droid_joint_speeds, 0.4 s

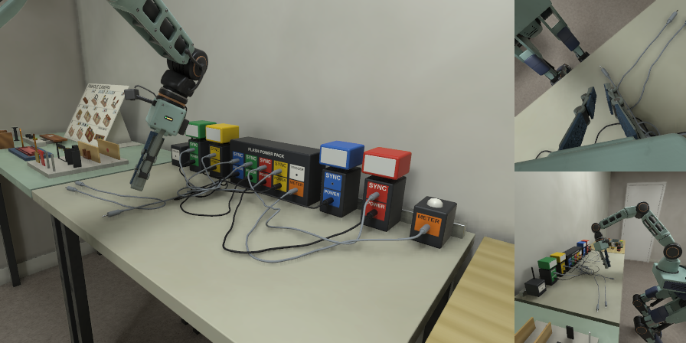R joints 19 40 38 86 -8 81 -136, 466 113 88, -39 17 -90, 41 91 -1, 22. Torso joints 222. Base. Camera 115 -565 312, 71 65 -27, 68 -74 2

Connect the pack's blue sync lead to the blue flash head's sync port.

[-0.24, 0.04, 0.15, 0.13, -0.27, 0.02, -0.33, 0.84, 0.000, 0.000, 0.000, 0.000]
